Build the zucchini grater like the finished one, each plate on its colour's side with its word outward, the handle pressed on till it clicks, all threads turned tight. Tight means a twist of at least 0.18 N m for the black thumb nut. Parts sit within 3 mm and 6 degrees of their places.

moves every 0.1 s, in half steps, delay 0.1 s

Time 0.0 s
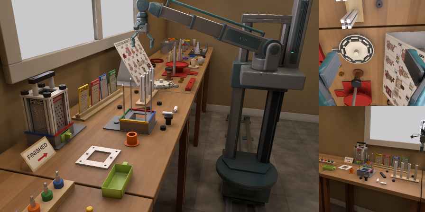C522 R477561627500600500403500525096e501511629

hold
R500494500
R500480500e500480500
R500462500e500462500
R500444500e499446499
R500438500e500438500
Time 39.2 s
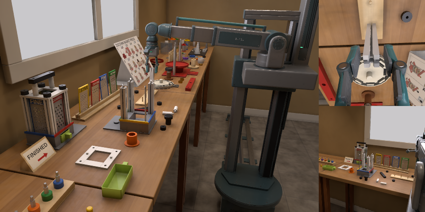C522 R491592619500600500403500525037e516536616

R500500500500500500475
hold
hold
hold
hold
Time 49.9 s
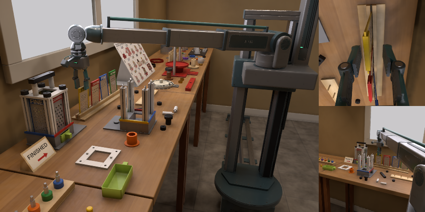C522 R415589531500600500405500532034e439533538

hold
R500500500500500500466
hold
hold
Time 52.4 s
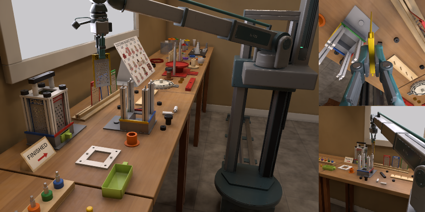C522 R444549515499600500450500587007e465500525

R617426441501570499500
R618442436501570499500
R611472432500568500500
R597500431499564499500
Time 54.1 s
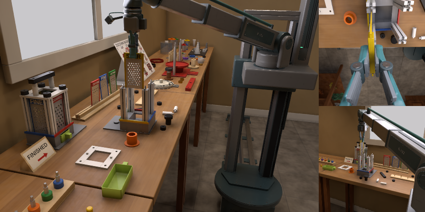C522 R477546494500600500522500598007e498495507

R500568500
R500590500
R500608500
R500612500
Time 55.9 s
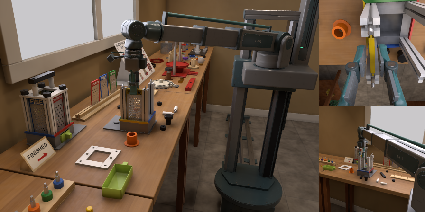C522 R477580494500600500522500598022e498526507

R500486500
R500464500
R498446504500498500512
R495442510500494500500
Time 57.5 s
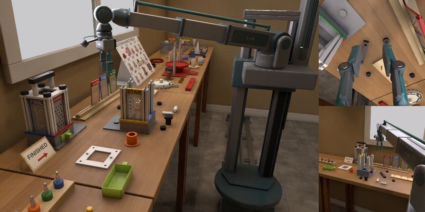C522 R441570535501600500431501573034e464517543

R415540590501434501500
R431538572500446503500
R451536551499460501500
R475534529
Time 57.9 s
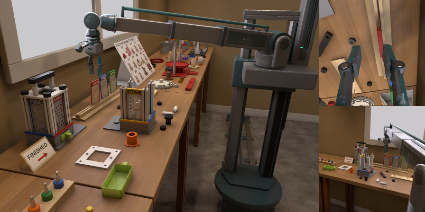C522 R426578551500600500409500541034e450523556

R490528512500490500500
R497520503
hold
R500502500
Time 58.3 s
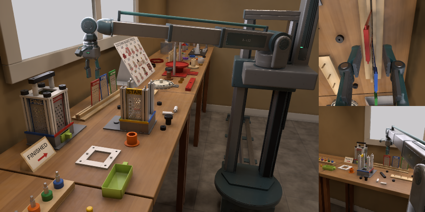C522 R422583554500600500405500531034e447528560

hold
hold
R501516501
R503532503500502500500
R503542503
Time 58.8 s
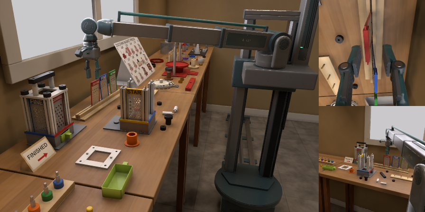C522 R422583554500600500405500531034e447529560

R501536501
R500522500
hold
hold
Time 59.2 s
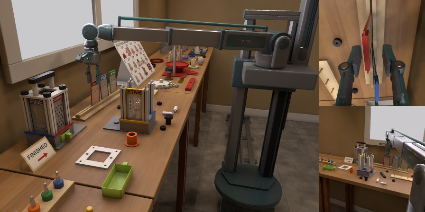C522 R423589555500600500405500532034e447534560

R500502500500500500466
hold
hold
hold
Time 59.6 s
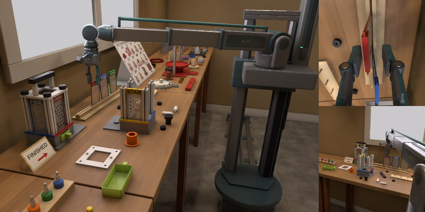C522 R423590555500600500405500532029e447534560

hold
hold
hold
hold
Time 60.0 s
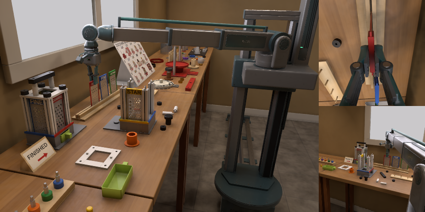C522 R423590555500600500405500532007e447535560

hold
hold
R500476500
R500452500
R507438499501494501500
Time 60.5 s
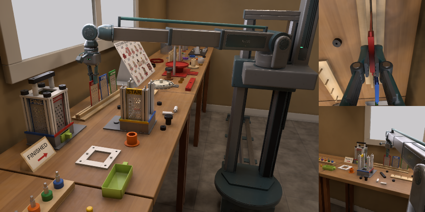C522 R423588555500600500405500532007e447534560

R519438494500486500500
R544436486500468500500
R569430477500448500500
R596416468500430500500
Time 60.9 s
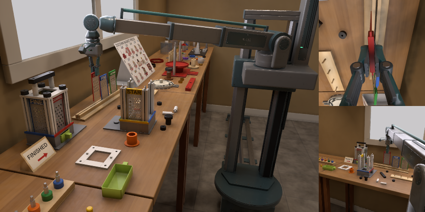C522 R427578554500600500402500521007e450525559

R615408462500418500500
R622404458500414500500
R625406455500414497500
R625406449500414497500
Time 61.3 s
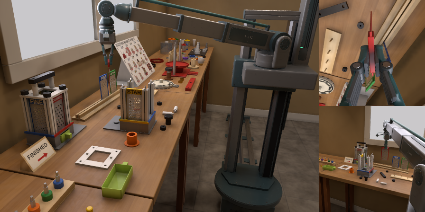C522 R446562547499600500403499475007e467512555

R624410445500414497500
R621416434499414499500
R616426422499414499500
R598444406499414499500
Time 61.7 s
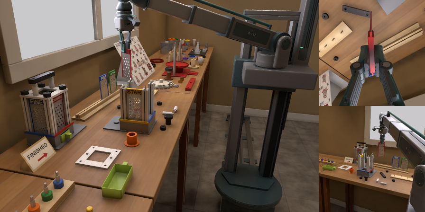C522 R467547538500600500427500431007e487499547

R579462397499418499500
R555482403499428499500
R536498418499442499500
R519514447499462499500
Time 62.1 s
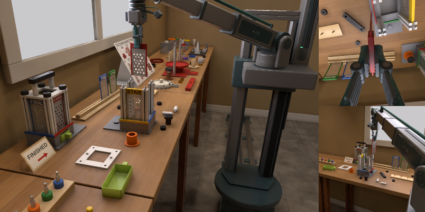C522 R480541522501600500466500406007e500492533

R508524471
R502522490
hold
R500504500
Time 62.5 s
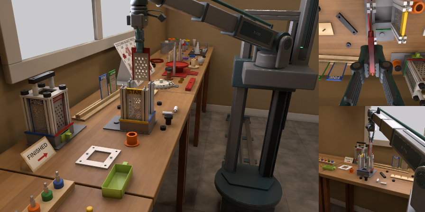C522 R482544516502600500477500403007e502494527

hold
hold
R500508500
R500516500
R500530500
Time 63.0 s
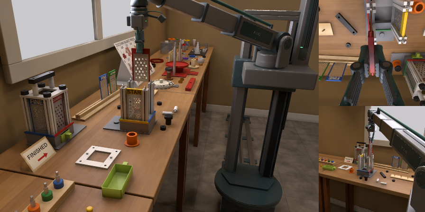C522 R482545516501600500477500403007e502495527

R500542500
R500568500
R500592500
R500608500
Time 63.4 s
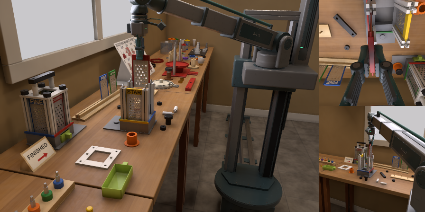C522 R482553516501600500477500403007e502501527

R500614500
R500606500
R500594500
R500572500
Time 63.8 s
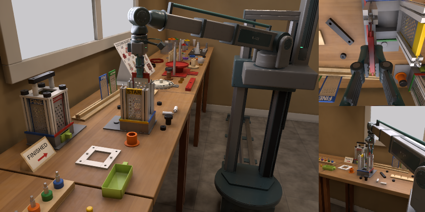C522 R481572516501600500477500403007e503517527

R500550500
R500526500
R501512501
hold
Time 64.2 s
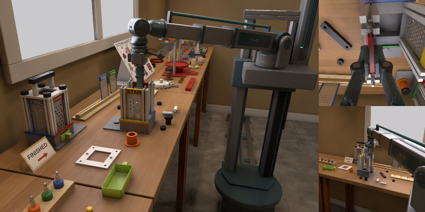C522 R481580516501600500477500403007e503526528

hold
hold
R500500500500500500515
hold
hold
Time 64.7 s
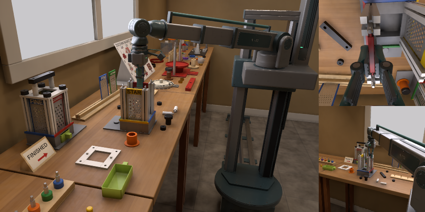C522 R482580516501600500477500403007e503527528

hold
hold
hold
R500496500
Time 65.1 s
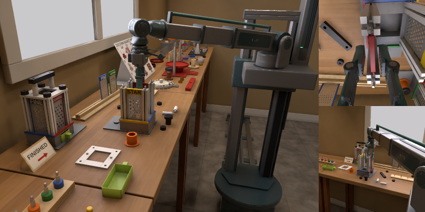C522 R482580516501600500477500403022e503527528

R500476500
R500454500500500500512
R497442503500504500500
R492442512500512500500
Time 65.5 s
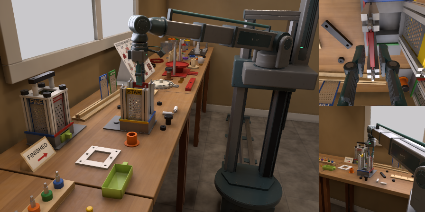C522 R482576516501600500477500403024e503524528

R477442535500530500500
R460444559501552499500
R434456588501572499500
R417476607500584500500
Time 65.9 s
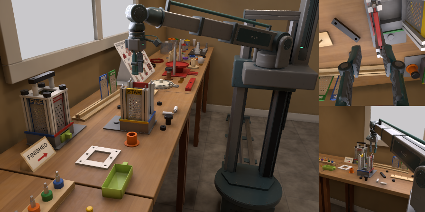C522 R477566523501600500459500409034e500515532

R404500620501590501500
R399518624501590501500
R398530622503588500500
R398538619501588501500
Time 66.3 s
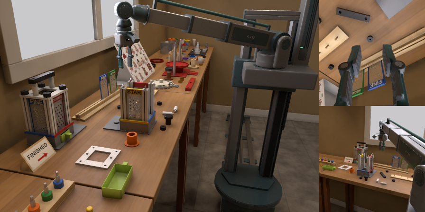C522 R461566542501600499419500441034e486513548

R398542619501588501500
R399542618501588501500
R405542613501584501500
R413542603501580501500
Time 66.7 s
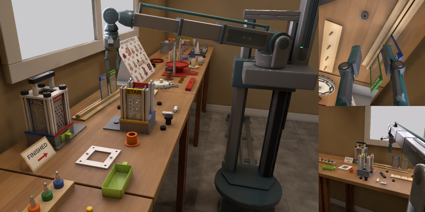C522 R444573562500600500401500489034e470519565

R428536584501568501500
R444534566500556500500
R465534541500534500500
R482534519500518500500
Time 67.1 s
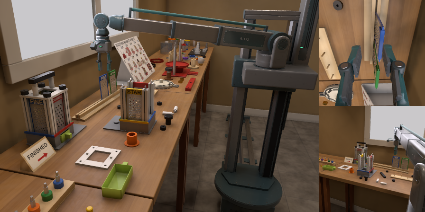C522 R432579576500600500404500528034e457524578

R494524505
hold
hold
hold
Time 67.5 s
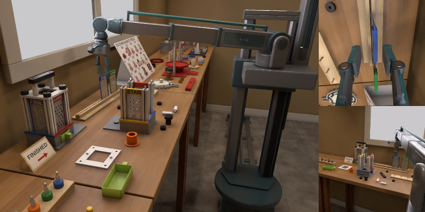C522 R430583578500600500405500532034e455528580

hold
R500516500
R501532501
R501542501
R500536500
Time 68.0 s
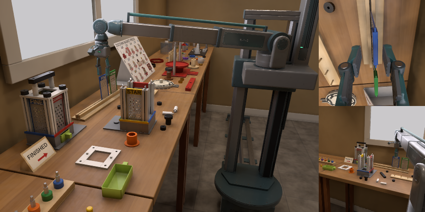C522 R430586578500600500405500532034e455530580

R500522500
hold
hold
R500502500500500500466
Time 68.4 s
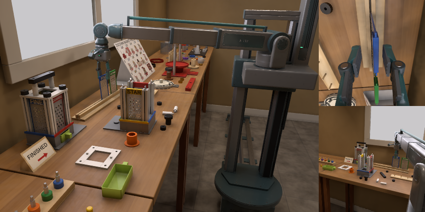C522 R430590578500600500405500532034e455534581

hold
hold
hold
hold
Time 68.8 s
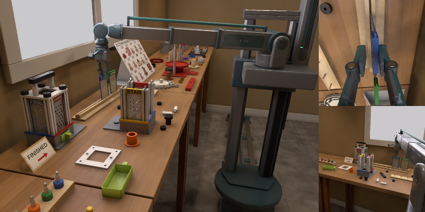C522 R430590578500600500405500532012e455535581

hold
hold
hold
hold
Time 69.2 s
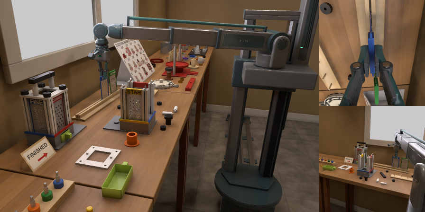C522 R430590578500600500405500532007e455535580

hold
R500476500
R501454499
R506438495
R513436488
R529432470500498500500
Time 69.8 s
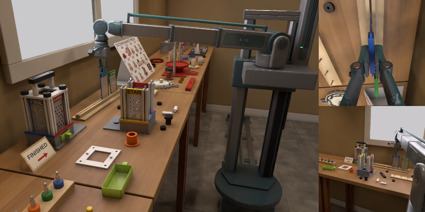C522 R431584577500600500405500532007e455530580

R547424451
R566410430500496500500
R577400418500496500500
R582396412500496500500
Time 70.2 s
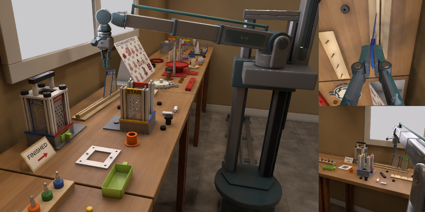C522 R437572571500600500405500531000e462518574

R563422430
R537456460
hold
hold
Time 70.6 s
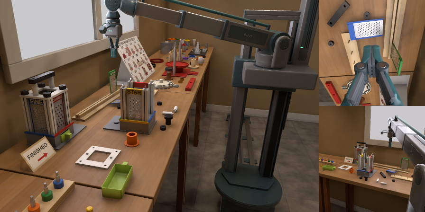C522 R449557559499600500404499529000e473506564

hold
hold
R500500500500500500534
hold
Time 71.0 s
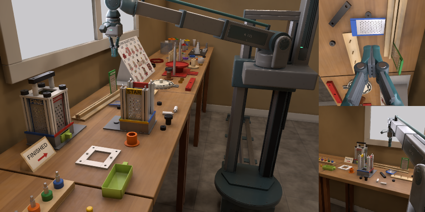C522 R449557558500600500404500529000e473506564

hold
hold
hold
hold
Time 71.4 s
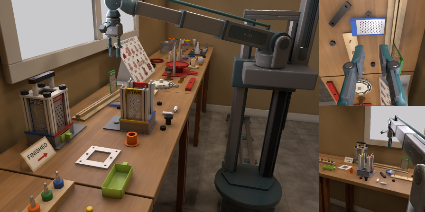C522 R449557558500600500404500529031e473506563

hold
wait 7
R510522502500512503540
R520546504501526507540
R531572507502550514540
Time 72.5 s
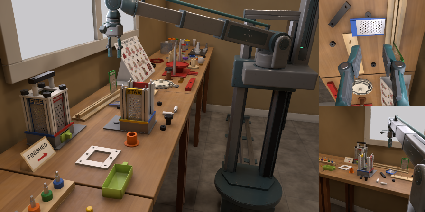C522 R449559559499600500405499532035e473506564

R537584507503570521540
R541596509502586526540
R544604509499594528530
R544608509495598530500
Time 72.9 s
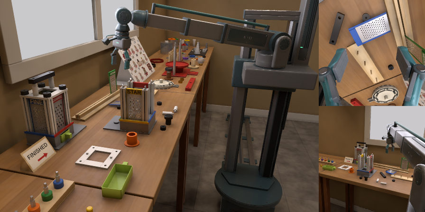C522 R456573560488599504427488567083e485519563

R545608510490598534500
R544608509486598535500
R544604509483596535500
R539596507480588535500
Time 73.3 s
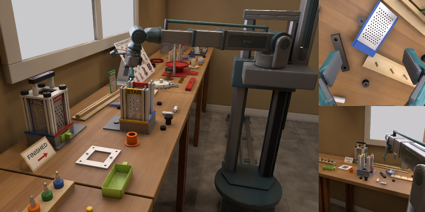C522 R463592561473596510478484596092e500536562

R534586507480580532500
R527570508482566528500
R518558505485552522500
R507548505488532514500
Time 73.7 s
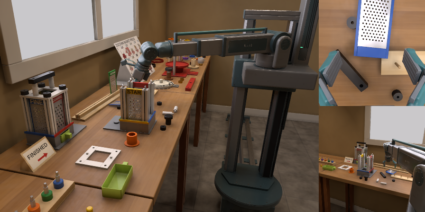C522 R468606563462591514524495597092e513552562

R496538504494516508500
R493526504
R494512503
hold
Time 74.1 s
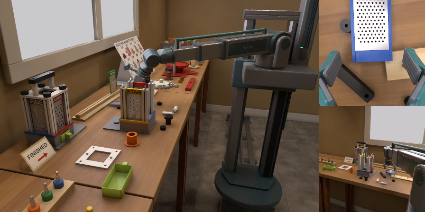C522 R468612563458590515534500594092e516559562

hold
R497510503493500501500
R491520505487502504500
R484534509484502504500
R481542509487502504500
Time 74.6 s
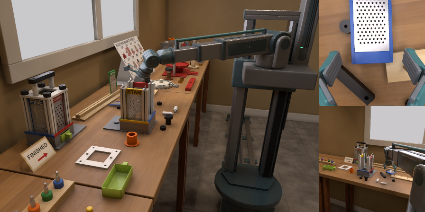C522 R468614564458590513535503594092e516560564

R480542508491500503500
R483536505
R489524502
hold
